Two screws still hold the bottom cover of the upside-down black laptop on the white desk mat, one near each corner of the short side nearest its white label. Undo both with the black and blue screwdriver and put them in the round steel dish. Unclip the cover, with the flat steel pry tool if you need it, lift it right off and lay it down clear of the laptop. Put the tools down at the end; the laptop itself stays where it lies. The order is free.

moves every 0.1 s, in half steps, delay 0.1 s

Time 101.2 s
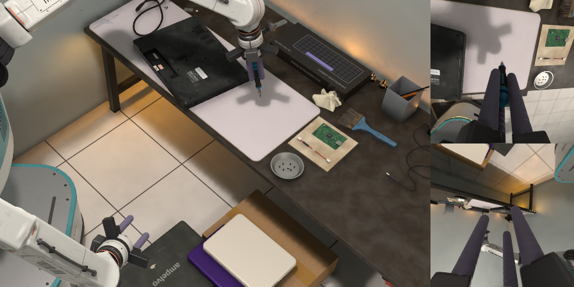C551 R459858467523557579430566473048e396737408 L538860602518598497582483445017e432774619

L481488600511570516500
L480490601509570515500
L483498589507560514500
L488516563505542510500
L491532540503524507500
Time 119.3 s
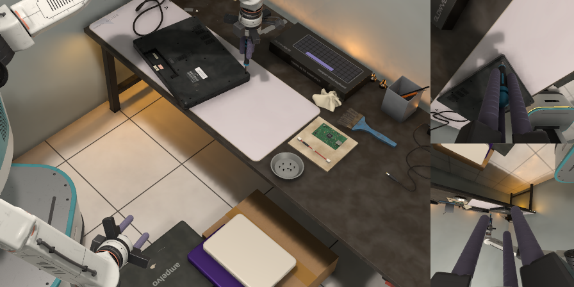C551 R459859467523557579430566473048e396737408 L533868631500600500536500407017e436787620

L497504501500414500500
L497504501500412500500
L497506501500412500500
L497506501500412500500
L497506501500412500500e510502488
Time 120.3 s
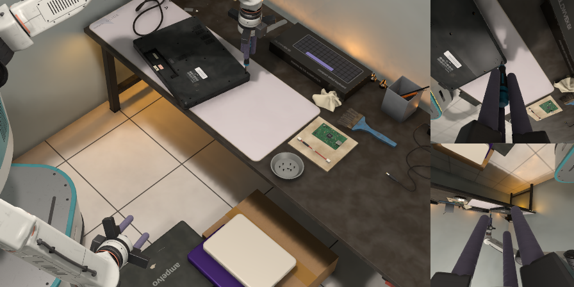C551 R459859467523557579430566473048e396737408 L533868631501600500590499544017e438782614

L497506501500414500500
L497506501500414500500
L497506501500412500500
L497506501500412500500
L497506501500414500500
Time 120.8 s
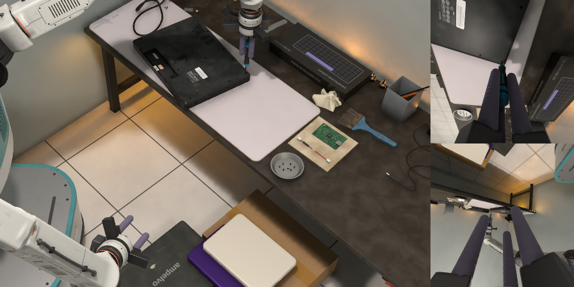C551 R459859467523557579430566473048e396737408 L533868631500600500527500596017e439780610

L497506501500414500500
L497506501500412500500e510508488
L497506501500412500500
L497506501500414500500
L498506499500414500500
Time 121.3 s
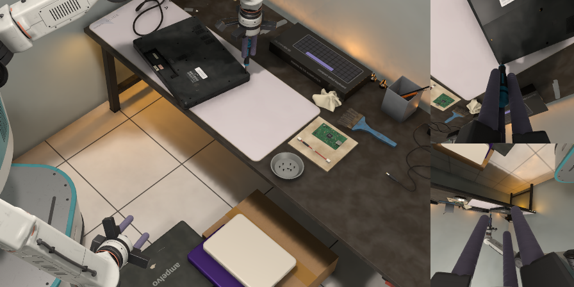C551 R459859467523557579430566473048e396737408 L533868631501600500455500589017e440779607

L497506501500412500500
L497506501500412500500
L497506501500412500500e516508468
L497506501500410500500e521510452
L498508499500408500500e523516446
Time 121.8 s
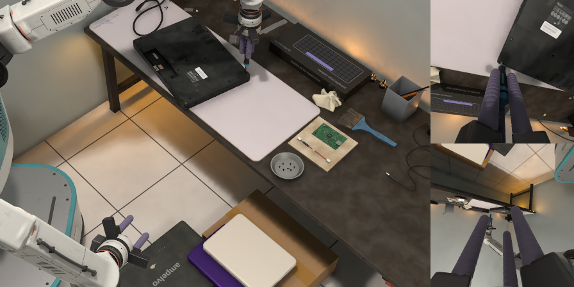C551 R459858467523557579430566473048e396737408 L533868631501600500403501526017e442778602

L498506499502408501500e523524446
L498504499502422501500e520524454
L497500501500458500500
L497498501500502500500
L497498501500550500500e494498525
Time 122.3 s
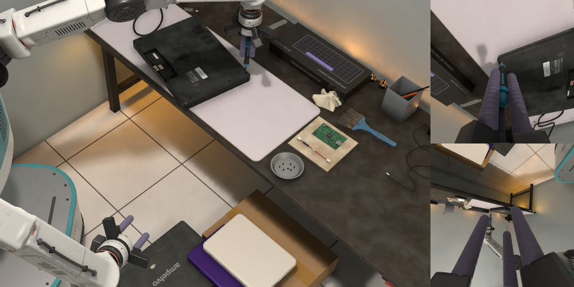C551 R459859467523557579430566473048e396737408 L533868631500600500410500457017e446780591

L498500499500582500500e489496547
L499498502500590500500e485500552
L499500502500590500500e488504545
L499500502500588500500
L497502501500586500500
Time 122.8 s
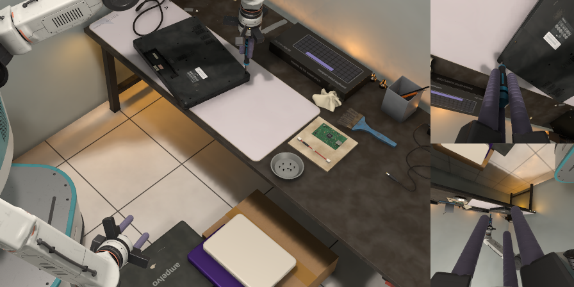C551 R459858467523557579430566473048e396737408 L533868631500600500403500524017e442778601

L497502501500586500500
L497500501500588500500
L497500501500588500500
L499502502500586500500
L499502502500586500500
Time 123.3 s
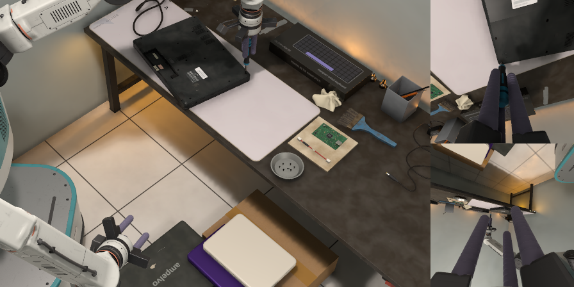C551 R459859467523557579430566473048e396737408 L533868631500600501460499591017e441778606

L498502499500588500500
L497502501500588500500
L497502501500586500500
L498502499499586502500
L497500501499588502500
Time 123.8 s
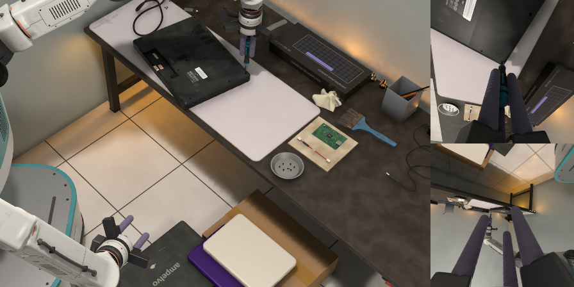C551 R459859467523557579430566473048e396737408 L533868631500600501540499592017e440780609

L499502502500588500500
L497500501498586499500
L497502501500586500500
L497502501500588500500
L498502499500588500500
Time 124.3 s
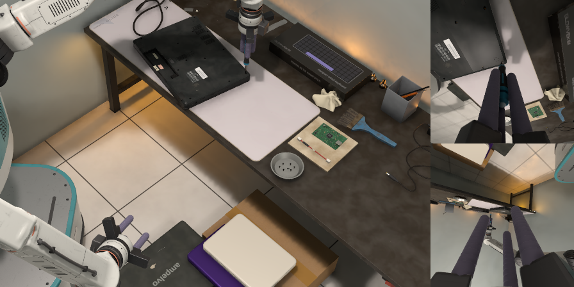C551 R459858467523557579430566473048e396737408 L533868631500600500595500532017e439782613

L499500502498586499500
L497502501500586500500e497520515
L497502501500588500500
L497502501500588500500
L498500499500586500500
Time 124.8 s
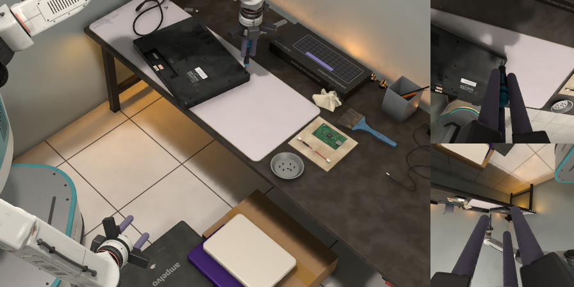C551 R459859467523557579430566473048e396737408 L533868631500600500591500459017e437784616

L497500501500586500500
L497502501498588499500
L497502501498588499500
L497502501500566500500
L499502502500532500500
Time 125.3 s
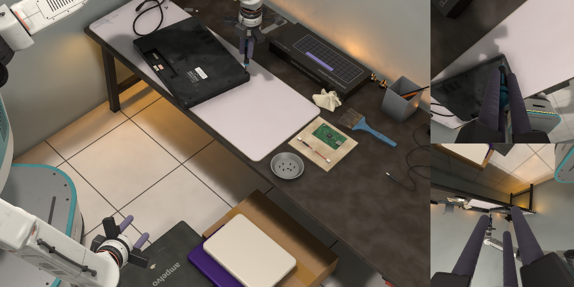C551 R459859467523557579430566473048e396737408 L533868631500600500531500405017e436786620

Le506514499
L497504501
L497506501
hold
hold
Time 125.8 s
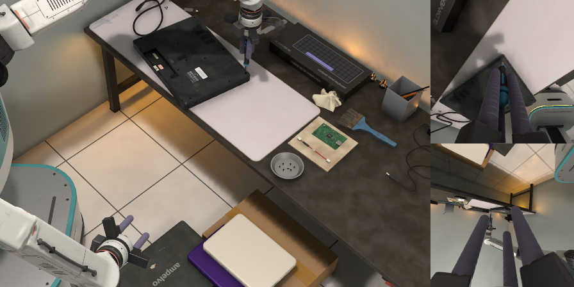C551 R459859467523557579430566473048e396737408 L533868631500600500517500401017e436788620

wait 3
L497504501
hold
hold
L499504502500462500500
L499506502500426500500
L497506501500414500500
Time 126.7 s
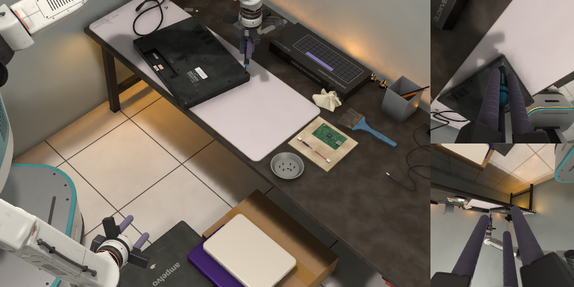C551 R459859467523557579430566473048e396737408 L533868631500600500536500407017e437787619

L497506501500412500500
L497506501500410500500
L497506501500412500500
L497508501500412500500
L497508501500412500500
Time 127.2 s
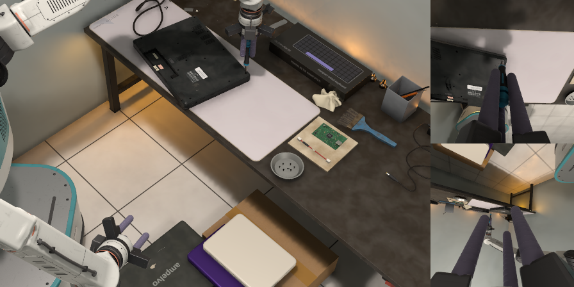C551 R459859467523557579430566473048e396737408 L533868631500600500593500463017e437784616

L497508501500412500500
L497508501500412500500e509504487
L497508501500410500500e510506488
L497508501500410500500
L497508501500412500500
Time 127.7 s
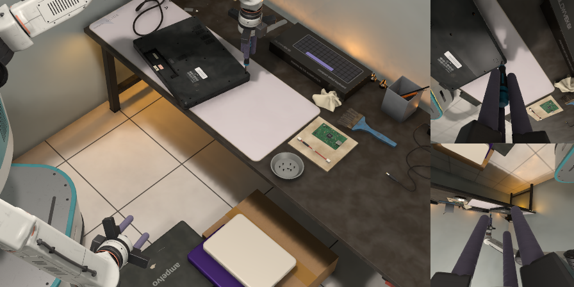C551 R459858467523557579430566473048e396737408 L533868631500600500590499544017e438782613

L497508501500412500500
L499508502500412500500
L497508501500412500500
L497508501500410500500
L497508501500410500500
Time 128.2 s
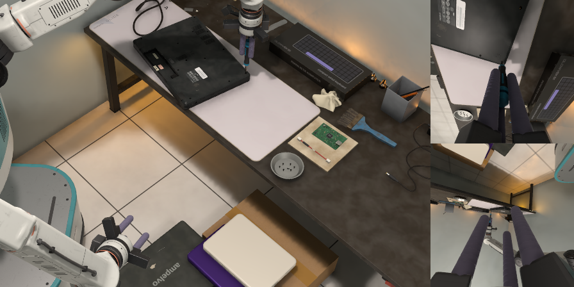C551 R459859467523557579430566473048e396737408 L533868631500600500528500596017e440780609

L497508501500412500500
L497508501500412500500
L497508501500412500500
L497508501500412500500
L497508501500412500500
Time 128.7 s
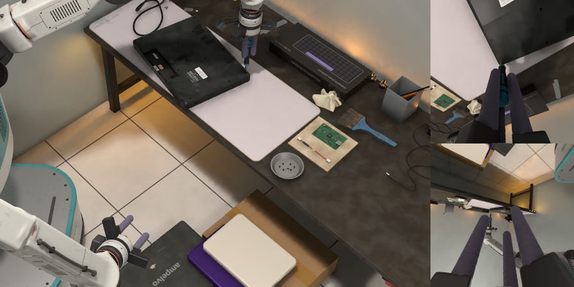C551 R459859467523557579430566473048e396737408 L533868631500600500455500590017e441779606

L497508501500412500500
L497508501500410500500
L497508501500410500500e513508473
L497508501500412500500e518510457
L497508501502410501500e522518447
